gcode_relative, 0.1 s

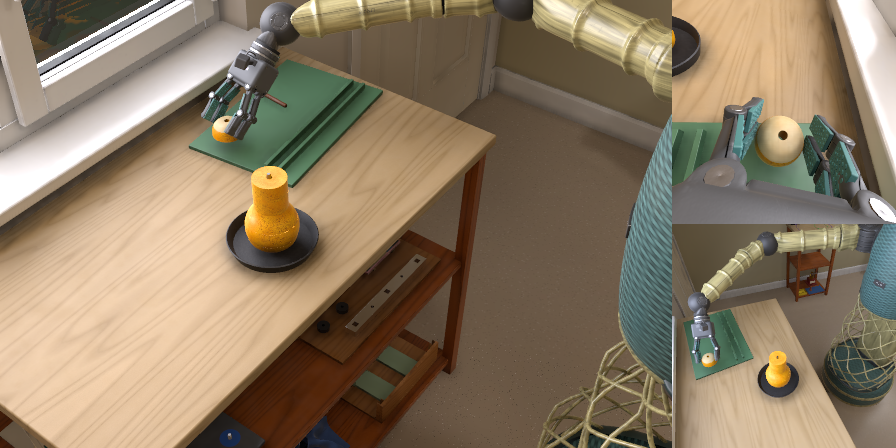R 1017 -170 77, 28 66 -70, 92 -40 -1, 63. Camera 231 1165 1195, 28 -68 -67, -93 -38 0

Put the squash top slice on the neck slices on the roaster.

G91 G1 X-14.4 Y15.6 Z12.2 A0.0 B0.0 C0.0 S56.5
